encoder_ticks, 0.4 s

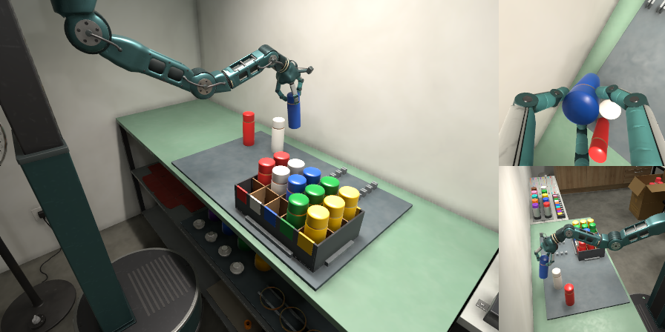R joints 12 54 59 15 -50 165, 775 -117 259, 40 1 -92, -92 -1 -40, 48, tips 0 -31 152, 28 16 152, -29 17 152. Torso joints 675. Base. Camera -98 -920 632, 53 67 -52, 78 -62 0
2189,2657,2719,2221,1474,3920,48,0,-31,152,28,16,152,-29,17,152,675,0,0,2048

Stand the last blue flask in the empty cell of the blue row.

2299,2648,2839,2220,1399,3933,34,0,-18,147,11,6,145,-11,6,145,675,0,0,2048
